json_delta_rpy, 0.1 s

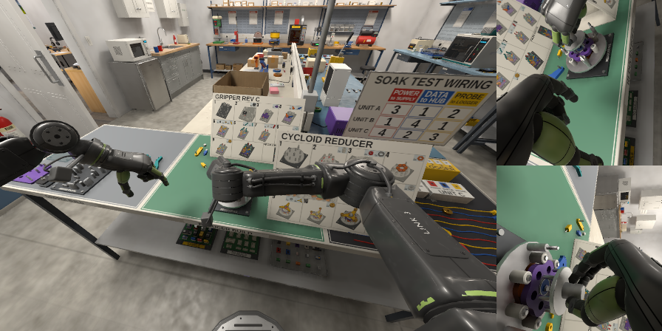R 505 66 993, 57 -36 -74, 58 81 5, 16, tips 14 31 124, 24 60 125, 7 63 125, -10 43 56, -22 42 51. L 436 303 1021, 0 0 -100, -43 90 0, 57, tips 15 2 124, 15 -96 125, 6 -43 74, -10 -40 66, -21 -39 60. Base. Head 0 41. Camera 107 3 1402, 75 0 -66, 0 -100 0

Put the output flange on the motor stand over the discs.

{"right": {"position": {"x": 0.0, "y": 0.1, "z": -2.4}, "grip": 0.01}}
